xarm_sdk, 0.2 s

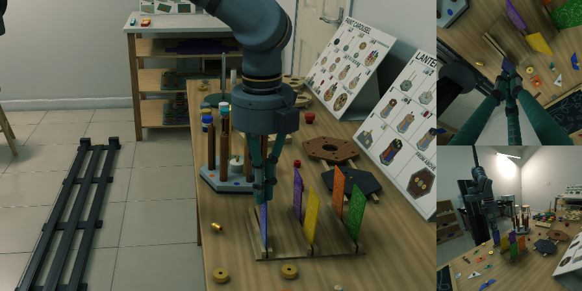R 712 -141 943, 5 0 -100, 100 -1 5, 7. Base. Camera 564 -799 1360, 9 90 -43, 99 -10 0
arm.set_servo_cartesian([711.7, -141.3, 942.8, 177.2, 0.0, 89.7])
arm.set_gripper_position(46)
base.move(0.0, 0.0, 0.0)

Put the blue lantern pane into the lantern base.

arm.set_servo_cartesian([710.2, -136.1, 968.8, 176.7, -0.5, 92.2])
arm.set_gripper_position(0)
base.move(0.0, 0.2, 0.0)
